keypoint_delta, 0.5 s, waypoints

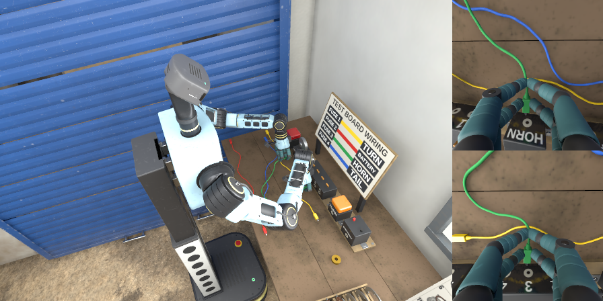R 208 1077 766, 2 100 1, -26 0 97, 0, tips 18 -3 131, 19 7 130, -19 11 131, -19 -11 130. L 153 1077 974, 6 99 -16, -24 17 96, 0, tips 19 5 131, 19 -7 131, -19 -13 130, -19 9 130. Base. Camera 1922, -10 71 70, 99 14 0

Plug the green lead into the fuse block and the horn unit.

R520502506501499499499499499t500524484i500466474m500464475r500535476 L521501507497500498499500498t500474483i500538471m500535476r500465475
